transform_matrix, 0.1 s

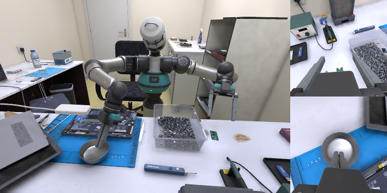R 585 -204 38, 46 -29 -84, -53 -85 0, 4. L 472 282 127, 72 -20 -66, -27 -96 0, 79. Camera 992 -1 472, -89 -6 -46, -7 100 1
right matrix: 0.714 -0.527 0.460 0.585 -0.442 -0.850 -0.287 -0.204 0.543 0.001 -0.840 0.038; gripper: 0.004
left matrix: 0.638 -0.268 0.722 0.472 -0.178 -0.963 -0.201 0.282 0.749 0.000 -0.663 0.127; gripper: 0.079

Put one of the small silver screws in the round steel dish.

right matrix: 0.718 -0.499 0.485 0.593 -0.414 -0.867 -0.279 -0.209 0.560 -0.001 -0.829 0.027
left matrix: 0.638 -0.268 0.722 0.472 -0.178 -0.963 -0.200 0.282 0.749 -0.001 -0.663 0.127
